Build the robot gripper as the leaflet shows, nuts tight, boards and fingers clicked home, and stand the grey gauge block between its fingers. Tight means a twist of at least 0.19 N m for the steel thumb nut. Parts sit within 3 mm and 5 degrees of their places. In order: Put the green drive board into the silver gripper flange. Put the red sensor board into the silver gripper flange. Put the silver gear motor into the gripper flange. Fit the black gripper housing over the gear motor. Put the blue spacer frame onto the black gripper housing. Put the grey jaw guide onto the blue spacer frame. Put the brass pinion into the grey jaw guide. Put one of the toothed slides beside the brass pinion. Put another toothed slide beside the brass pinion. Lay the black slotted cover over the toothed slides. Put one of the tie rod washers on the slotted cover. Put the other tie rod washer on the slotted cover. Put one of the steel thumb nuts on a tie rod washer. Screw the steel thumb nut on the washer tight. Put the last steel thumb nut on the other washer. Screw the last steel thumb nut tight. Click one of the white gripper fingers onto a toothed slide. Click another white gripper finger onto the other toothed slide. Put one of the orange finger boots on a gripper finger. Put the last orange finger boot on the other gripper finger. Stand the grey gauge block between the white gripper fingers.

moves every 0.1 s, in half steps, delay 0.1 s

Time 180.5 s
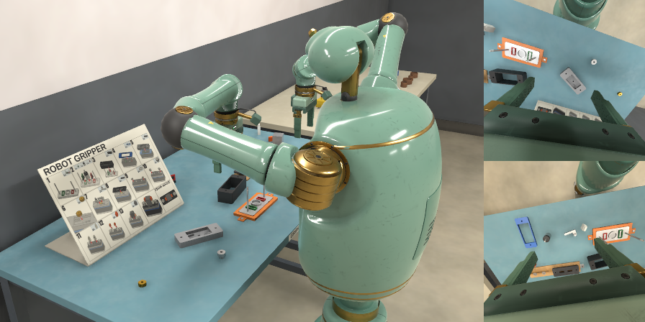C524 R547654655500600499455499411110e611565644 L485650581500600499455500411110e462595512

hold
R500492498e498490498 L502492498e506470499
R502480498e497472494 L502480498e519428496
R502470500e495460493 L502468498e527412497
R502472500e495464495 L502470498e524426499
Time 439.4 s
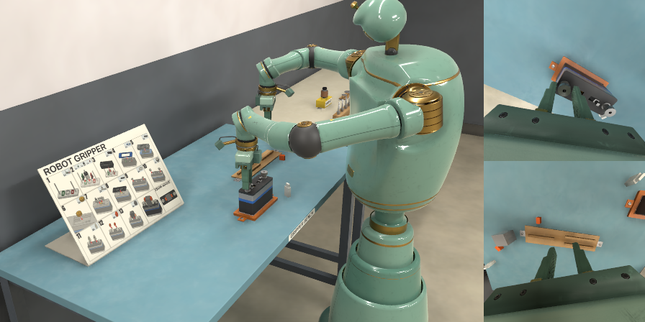C524 R519665699500600500484500401032e566611754 L499683610501600499514500599030e537618549

L500498500498394500500
L500498500500396500500e495472507
L502498500500394500500
L502498500500394500500
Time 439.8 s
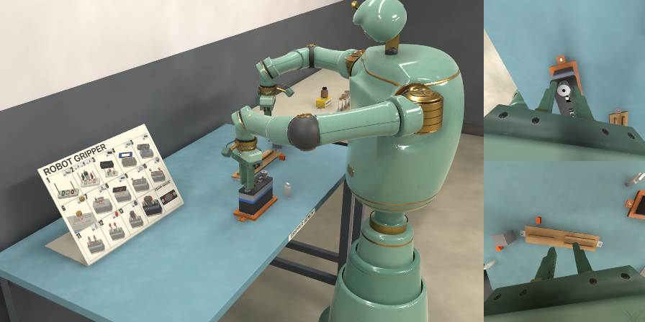C524 R519665699500600500484500401032e566611754 L498682610501600500439501579030e536613550

L502500500500394500500
L502498500500394500500
L500498500498394500500
L502498500498396500500e499470510
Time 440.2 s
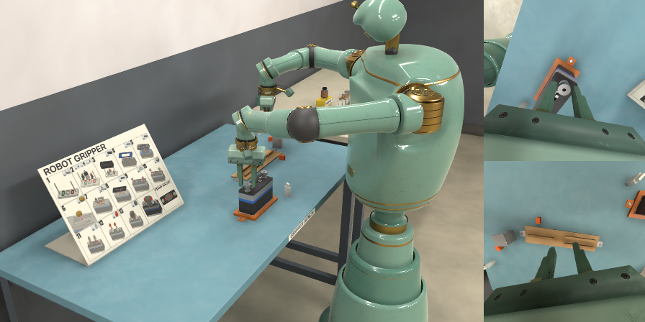C524 R519665699500600500484500401032e566611754 L499682610501600500401501510030e535608550

L500498500500392500500
L502498498500394500500
L502498498500394500500
L502498500500394500500e500468514
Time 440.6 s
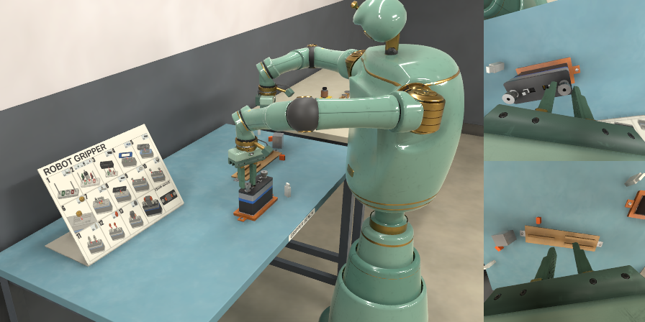C524 R519665699500600500484500401032e566611754 L499682610501600499424500435030e535602552

L500498500500394500500
L500498500500394500500
L502500500500396500500
L502498500500402500500
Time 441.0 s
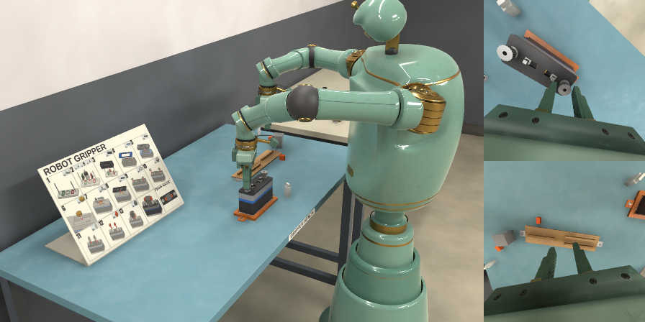C524 R519665699500600500484500401032e566611754 L498682610501600500494500400030e535596556

L502498500500438500500
hold
hold
hold
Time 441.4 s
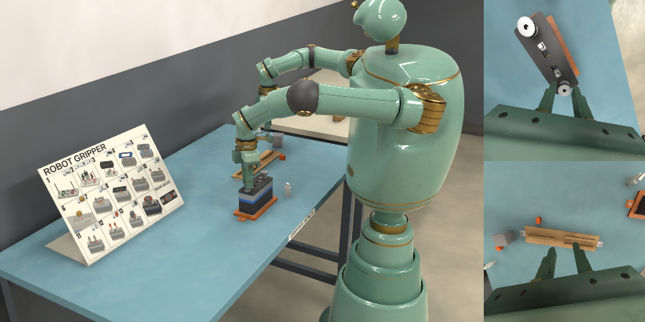C524 R519665699500600500484500401032e566611754 L499682610501600500531499405030e536593558

L500498500500504500483
L500498500500514500500
L500500498500548500500
L500500498500584500500
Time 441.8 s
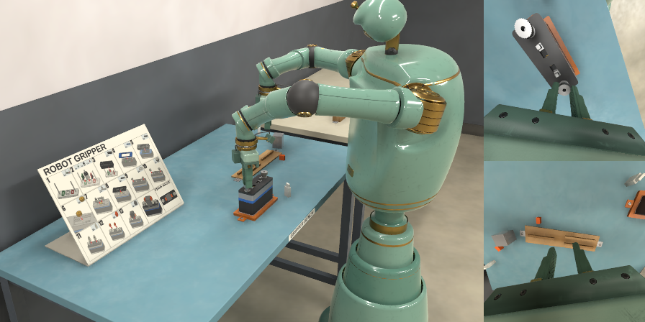C524 R519665699500600500484500401032e566611754 L499682610501600500522499402022e536593557

L500500498500600500500
L500500500500604500500
L500500500500604500500
L500500500500604500500
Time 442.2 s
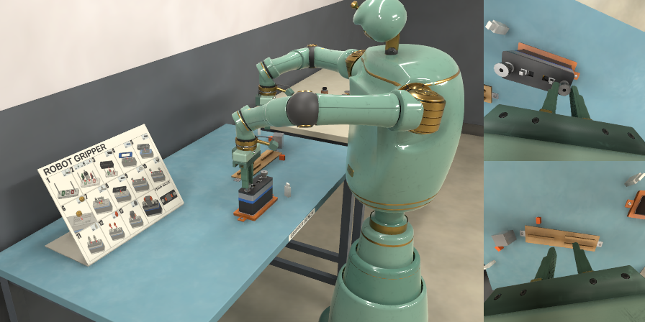C524 R519665699500600500484500401032e566611754 L499682610501600499450500413022e535599554

L500500500500604500500
L500500500500602500500e501520492
L500500500500602500500
L502500500500604498500
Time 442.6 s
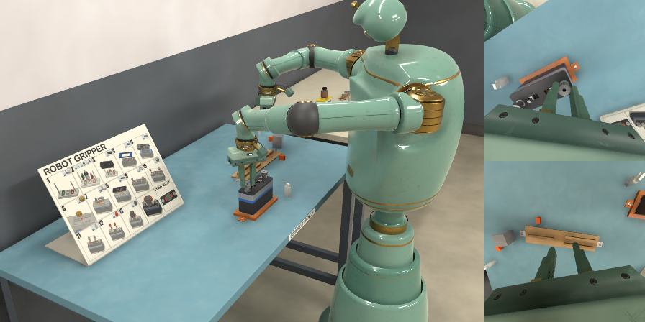C524 R519665699500600500484500401032e566611754 L499682610501600499403500474022e535605551

L502500500500604498500
L502500500502604498500
L502500500502604498500
L502500500500604498500e502518498
